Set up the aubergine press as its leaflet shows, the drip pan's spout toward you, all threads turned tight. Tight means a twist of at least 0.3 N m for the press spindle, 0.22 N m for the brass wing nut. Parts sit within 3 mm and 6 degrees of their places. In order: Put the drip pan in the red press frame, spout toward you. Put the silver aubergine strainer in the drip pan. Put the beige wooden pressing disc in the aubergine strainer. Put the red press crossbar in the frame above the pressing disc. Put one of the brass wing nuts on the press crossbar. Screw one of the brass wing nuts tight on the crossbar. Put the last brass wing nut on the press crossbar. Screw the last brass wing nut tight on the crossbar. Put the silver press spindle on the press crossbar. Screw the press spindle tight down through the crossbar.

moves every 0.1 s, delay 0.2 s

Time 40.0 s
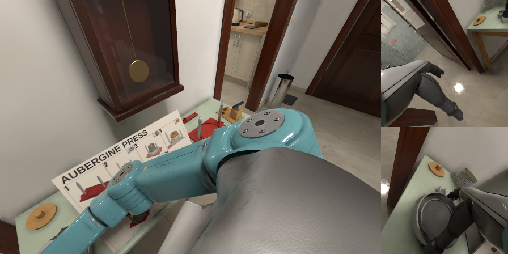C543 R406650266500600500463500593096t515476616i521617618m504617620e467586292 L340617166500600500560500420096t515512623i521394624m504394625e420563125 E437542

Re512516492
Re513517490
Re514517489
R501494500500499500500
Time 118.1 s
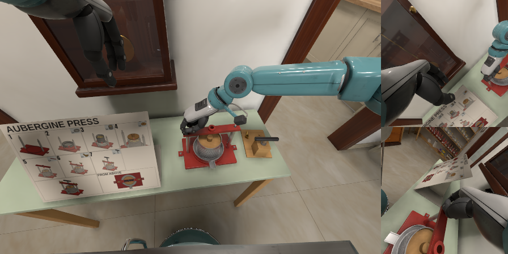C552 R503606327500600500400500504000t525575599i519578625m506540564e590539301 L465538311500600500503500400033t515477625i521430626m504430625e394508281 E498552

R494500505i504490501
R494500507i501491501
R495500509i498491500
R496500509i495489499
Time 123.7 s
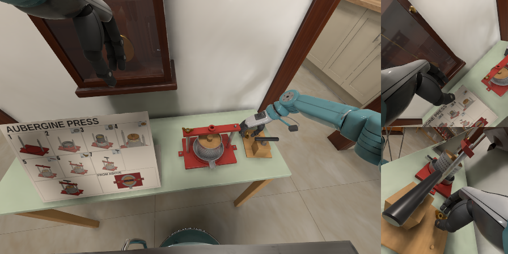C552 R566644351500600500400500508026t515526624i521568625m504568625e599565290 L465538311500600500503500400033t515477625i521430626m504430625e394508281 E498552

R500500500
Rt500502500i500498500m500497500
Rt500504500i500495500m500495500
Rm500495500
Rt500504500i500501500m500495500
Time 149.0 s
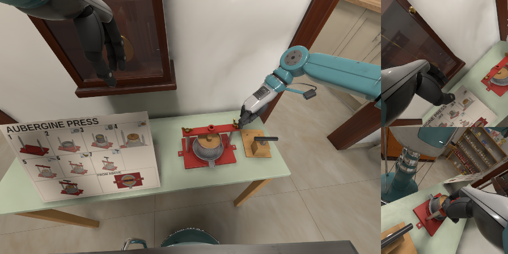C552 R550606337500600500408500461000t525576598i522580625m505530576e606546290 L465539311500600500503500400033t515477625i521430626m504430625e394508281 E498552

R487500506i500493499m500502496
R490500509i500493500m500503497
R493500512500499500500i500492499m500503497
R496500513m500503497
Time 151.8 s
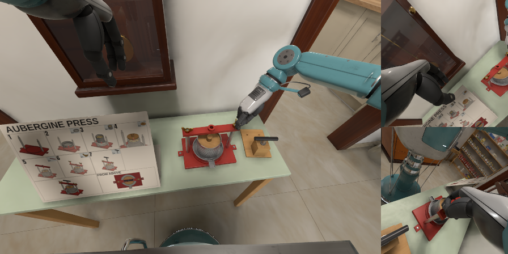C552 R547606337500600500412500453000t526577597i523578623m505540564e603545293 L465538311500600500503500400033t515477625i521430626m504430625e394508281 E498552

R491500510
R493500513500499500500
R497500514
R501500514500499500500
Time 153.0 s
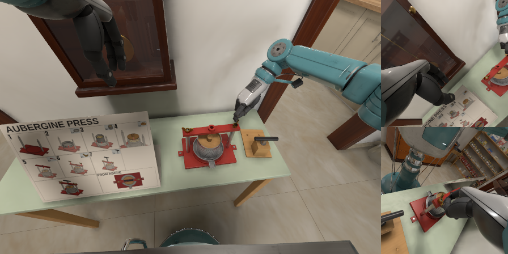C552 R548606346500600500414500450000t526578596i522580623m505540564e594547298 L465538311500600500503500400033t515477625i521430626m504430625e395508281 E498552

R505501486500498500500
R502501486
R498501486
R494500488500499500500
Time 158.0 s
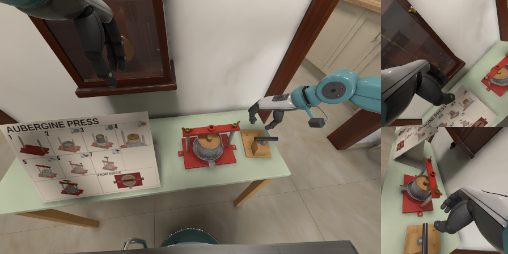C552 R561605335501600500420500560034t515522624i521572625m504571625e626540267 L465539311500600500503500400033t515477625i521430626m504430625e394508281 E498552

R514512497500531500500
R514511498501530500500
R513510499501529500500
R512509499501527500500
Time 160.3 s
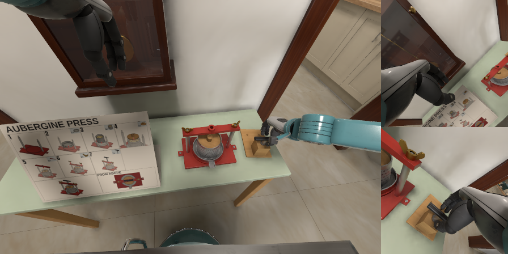C552 R574624333500600500502500600034t515522624i521572625m504571625e626547266 L465538311500600500503500400033t515477625i521430626m504430625e394508281 E498552

Ri500496500m500496500
Rt500503500i500496500m500496500
Rt499503500i500496500m500496500
Ri500496500m500496500
Rt500503500i500495500m500495500
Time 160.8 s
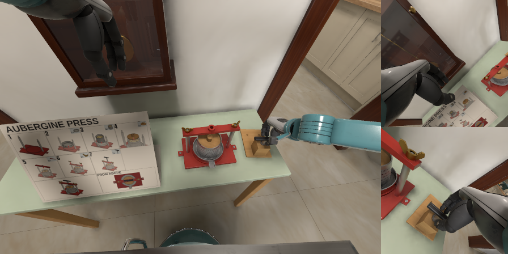C552 R574624333500600500502500600026t516526624i521567625m504567625e626547266 L465538311500600500503500400033t515477625i521430626m504430625e394508281 E498552

Rt500503500i500495500m500495500
Rt500503500i500495500m500495500
Rt500503500i500495500m500495500
Rt500504500i500495500m500495500
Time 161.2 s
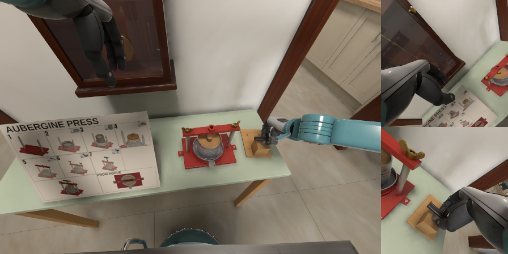C552 R574624333500600500502500600018t515528624i521562625m504562625e626547266 L465538311500600500503500400033t515477625i521430626m504430625e394508281 E498552

Rt500501500i500499500m500499500
Rt501506498i500496498m500499498
Rt501512497i500493497m500497498
Rt501515495i499491496m500495497
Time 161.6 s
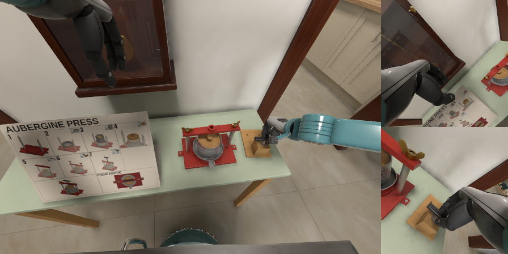C552 R574624333500600500502500600013t515530625i521558626m504557626e626547266 L465538311500600500503500400033t515477625i521430626m504430625e394508281 E498552

Rm500495498
Rt501515496i499490497m500494498
Rt501514496
hold
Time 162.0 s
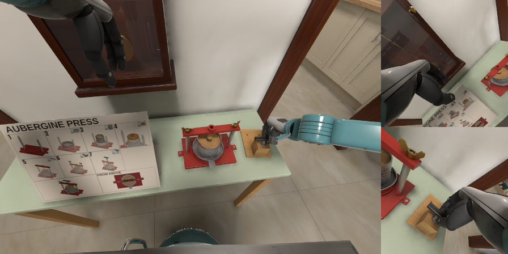C552 R574625332500600500502500600010t515532624i521557625m504558625e626547266 L465538311500600500503500400033t515477625i521430626m504430625e394508281 E498552

R500497500i500490496
R500488500
R500476500
R499465500
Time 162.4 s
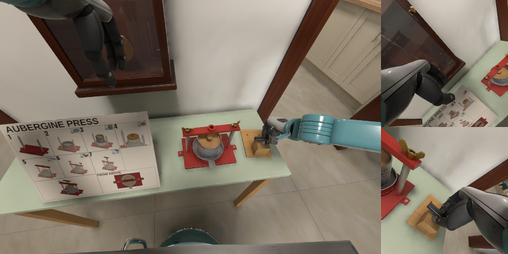C552 R574624332500600500502500600010t515532624i521557625m504557625e626547266 L465538311500600500503500400033t515477625i521430626m504430625e394508281 E498552

R499459499
R494459498500498500500
R486461496499496500500
R472469492499492500500
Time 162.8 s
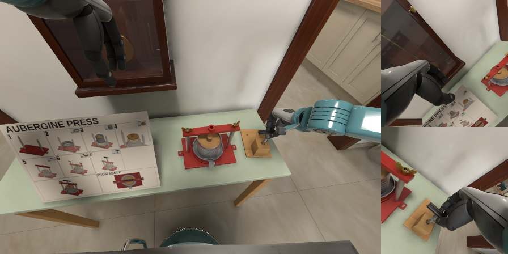C552 R573613332500600500503500600010t515532624i521557625m504557625e628543263 L465538311500600500503500400033t515477625i521430626m504430625e394508281 E498552

R459477488500489500500e491491518
R453481486500487500500e487489524
R453481486500487500500e485491526
R453483485499487500500e483493527
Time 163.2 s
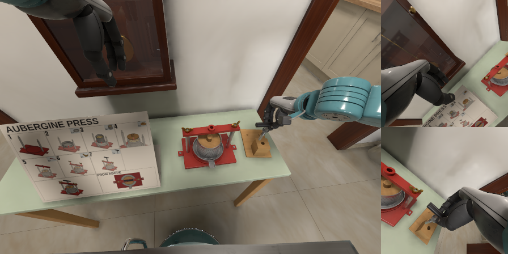C552 R562598329500600500492500600010t515532624i521557625m504557625e626539266 L465539311500600500503500400033t515477625i521430626m504430625e394508281 E498552

R453482486499486500500e478491529
R452482486500486500500e476490530
R453483488500486500500e475490529
R455483498499485500500e471488528
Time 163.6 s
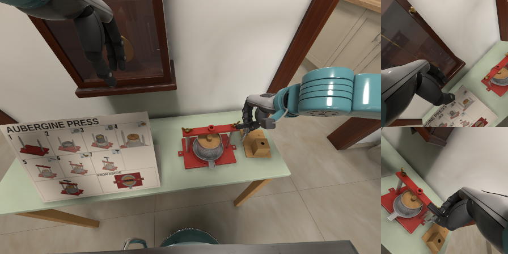C552 R542590323500600500472500596010t515532624i521557625m504557625e619536278 L465539311500600501503501400033t515477625i521430626m504430625e394508281 E498552

R460485510499484500500e472490524
R470490522500485501500e478495517
R482495529500488501500e485499511
R492498527500491500500e493501506
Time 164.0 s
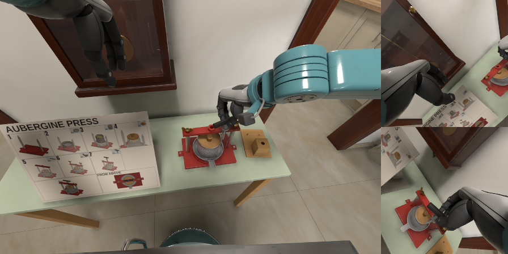C552 R523583322501600499452501588010t515532624i521557625m504557625e607531290 L465538311500600500503500400033t515477625i521430626m504430625e395508281 E498552

R497499520500494500500e494500504
R499499511
hold
R500500501
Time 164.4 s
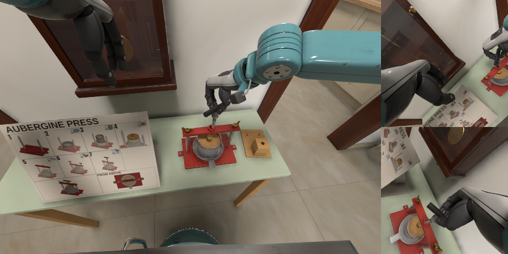C552 R518582333502600499440502580010t515532624i521557625m504557625e603530293 L465539311500600500503500400033t515477625i521430626m504430625e394508281 E498552

hold
hold
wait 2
R500505501
R499511501
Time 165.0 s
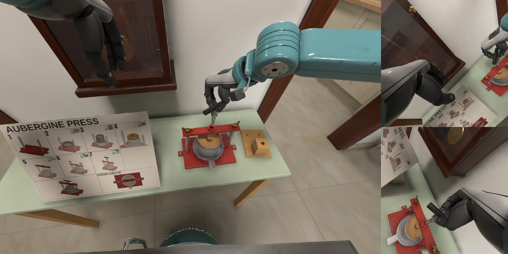C552 R518582334501600499440502580010t515532624i521557625m504557625e602531293 L465539311500600500503500400033t515477625i521430626m504430625e394508281 E498552

R499513501
R500513500
R500514500
R500516500
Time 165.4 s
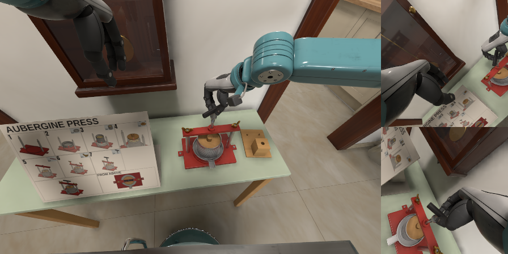C552 R518586334501600499440502580010t515532624i521557625m504557625e602533294 L465539311500600500503500400033t515477625i521430626m504430625e394508281 E498552

R500517500
R500515500
R500509500
hold
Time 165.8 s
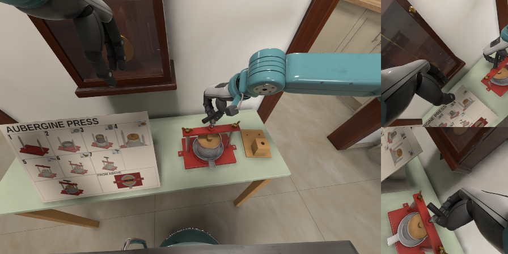C552 R518592334501600499440502580010t515532624i521557625m504557625e602536294 L465539311500600500503500400033t515477625i521430626m504430625e394508281 E498552

hold
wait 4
R501501500500513500500
R501501501500527500500e490500507
R501501501501533500500
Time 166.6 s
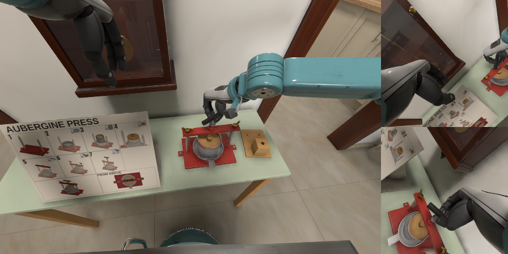C552 R518594334501600499440501580010t515532624i521557625m504557625e602538294 L465539311500600500503500400033t515477625i521430626m504430625e394508281 E498552

R502501501501533500500
R502501501500533500500
R502501501500534500500e474500513
R502501501500534500500
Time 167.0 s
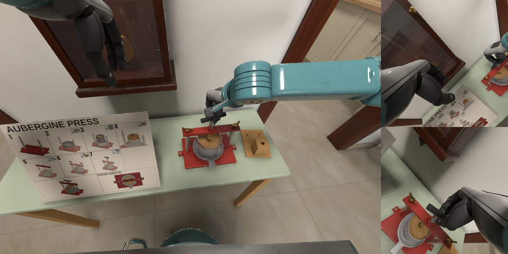C552 R518595335500600499478501598010t514532624i521556625m504558625e596538298 L465539311500600500503500400033t515477625i521430626m504430625e395508282 E498552

R502501501500533500500
R502501501500533500500e472502510
R502501500500531499500e471493509
R502501500500520499500t503515495i499493497
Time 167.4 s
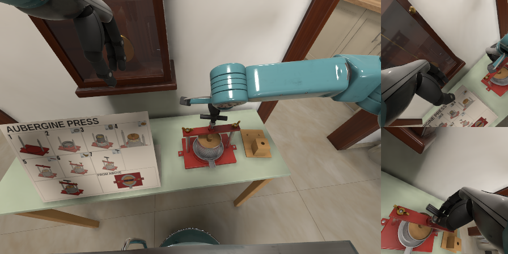C552 R518595335499600499527501596010t514532624i521556625m504558625e585539303 L465539311500600500503500400033t515477625i521430626m504430625e395508281 E498552

hold
hold
hold
Rt502512497i500495499m500495498e499493500
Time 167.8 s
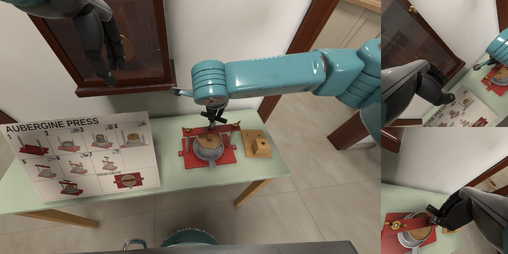C552 R519594334500600499554501584010t514532624i521556624m504557625e578538305 L465538311500600500503500400033t515477625i521430626m504430625e395508281 E498552

R501500500t501504499i500498499m500498499
Rt500499500i500501500m500501500e500490499
R501499500t500499500i500501500m500502500
Rt500499500i500502500m500502500
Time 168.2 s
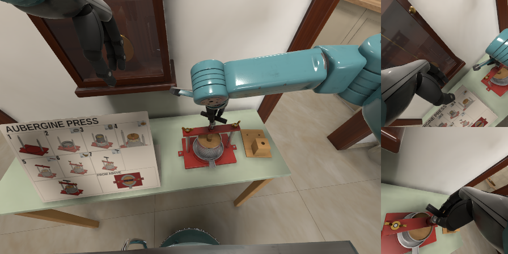C552 R519594334500600500554500584011t515531624i521556625m504557625e577536305 L465538311500600500503500400033t515477625i521430626m504430625e395508281 E498552

R500498501t500499500i500503500m500503500
R500495501t500496500i500506500m500506500
R500491500t500496500i500507501m500506500
R499487499501500500500e498490500
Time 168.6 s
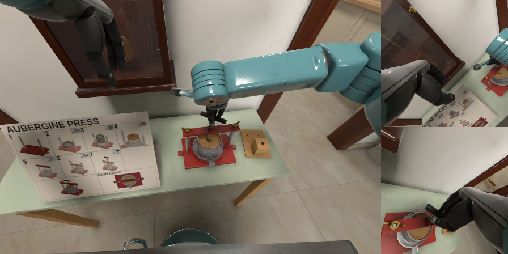C552 R519595335500600499554501584016t515528624i521558625m504560625e577534305 L465539311500600500503500400033t515477625i521430626m504430625e394508281 E498552

R499486500t500501500i500503500e498483499
R500490500t501502500e498488499
Re499494499
hold
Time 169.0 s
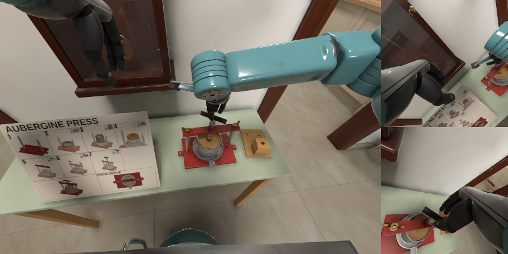C552 R519589334500600500554500584025t514525624i521565625m504566625e577530305 L465538311500600500503500400033t515477625i521430626m504430625e394508281 E498552

Rt500501500
Rt500507500i500508500m500492500
Rt501518497i500510501m500487494
Rt504527489i500510500m501487494
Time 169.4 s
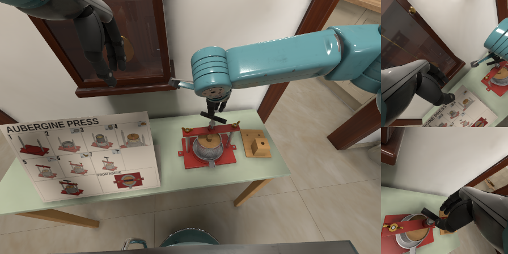C552 R519589335500600500554500584024t515527624i521566625m504566625e577528305 L465539311500600500503500400033t515477625i521430626m504430625e394508281 E498552

Rt505527488m501487493
Rt505524485m501488492
Rt505522482m500488492
Rt504518483m500489491
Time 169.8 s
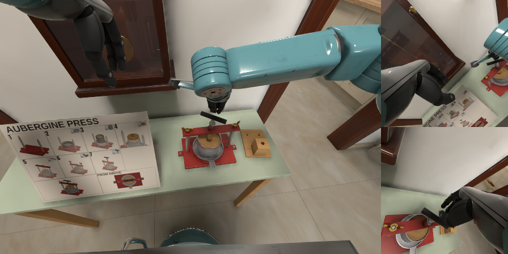C552 R519589335500600500554500584000t518549618i521576625m505553620e577528305 L465539311500600500503500400033t515477625i521430626m504430625e394508281 E498552

Rt504514486m500490490
Rt503511491m500491490
Rt502508494m501492489
Rt501506496m501493490
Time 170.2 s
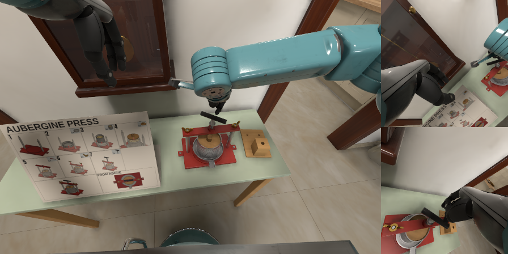C552 R519589335500600500554500584000t524575599i521579625m505535608e577528305 L465539311500600500503500400033t515477625i521430626m504430625e394508281 E498552

Rt501505493m500496492
Rt501505489m500498494
R500501499t501504492m500500495
R501504493m500500495
